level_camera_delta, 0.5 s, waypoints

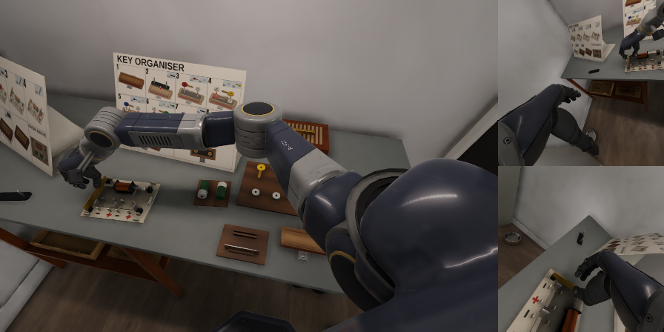R -423 492 356, -13 99 2, -99 -13 9, 17, tips 15 31 124, 23 63 126, 6 63 126, -10 40 66, -22 39 60. L -504 243 -30, 0 100 0, 56 0 -83, 96, tips 15 12 123, 21 -106 124, 4 -106 125, -13 -107 122, -28 -104 102. Base. Head -34 50. Camera 566, 0 76 65, 100 0 0

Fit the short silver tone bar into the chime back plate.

R613475456501454498501t500500500i500500500m500500500r500500500l501500499 L500500500500500500500 B500500500 E501500
